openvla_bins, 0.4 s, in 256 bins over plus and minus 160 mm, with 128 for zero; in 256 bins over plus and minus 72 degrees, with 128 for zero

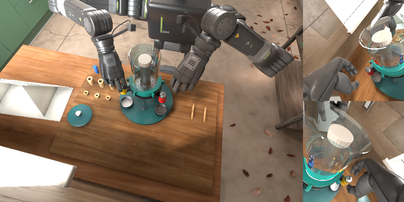R -122 -74 642, -1 44 90, 32 85 -42, 34, tips 15 22 125, 24 71 125, 6 71 125, -10 41 64, -22 39 58. L 99 -58 578, -1 44 90, 63 -69 35, 18, tips 15 -31 124, 24 -63 125, 6 -65 125, -10 -40 66, -21 -39 59. Base. Camera 755, 1 -45 -89

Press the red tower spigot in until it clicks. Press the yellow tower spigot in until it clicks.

127 128 127 127 127 128 91 128 128 128 128 128 128 128 128 128 128 128 128 128 128 128 94 143 157 127 129 131 0 128 123 127 128 132 128 128 133 128 128 128 127 128 128 127 128 128 128
